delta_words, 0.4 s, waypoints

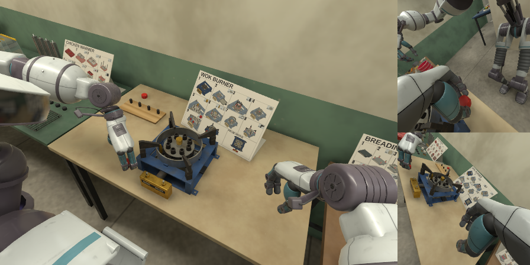R 256 527 319, 0 100 -1, -13 1 99, 36, tips 21 30 153, 34 86 154, 9 87 154. L -235 640 519, -1 100 1, -62 -1 78, 28, tips 21 -33 153, 33 -80 155, 9 -82 154. Base. Camera 768, 4 68 74, 100 -6 0

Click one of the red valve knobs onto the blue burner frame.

R left 1 tipaway 0 open 1t500500500i500499500 L right 76 down 4 near 12 tipnear 1 cw 6 close 15t503474492i499512497m499513495 B499500500
